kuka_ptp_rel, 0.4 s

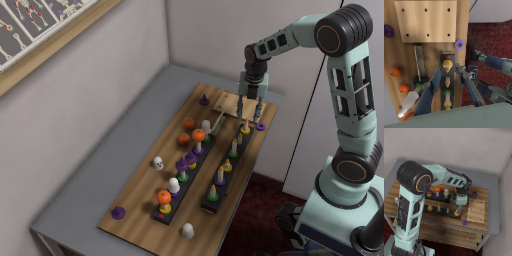R joints 1 19 -24 118 11 45 35, 411 -155 129, 1 0 -100, -92 -38 -1, 45. Torso joints 285. Base. Camera 90 715 1035, 38 -57 -73, -84 -54 -1

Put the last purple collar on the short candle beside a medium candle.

PTP_REL {A1 7.30, A2 -1.58, A3 -0.19, A4 -1.20, A5 -1.14, A6 2.51, A7 -17.16}
GRIP(49.7)
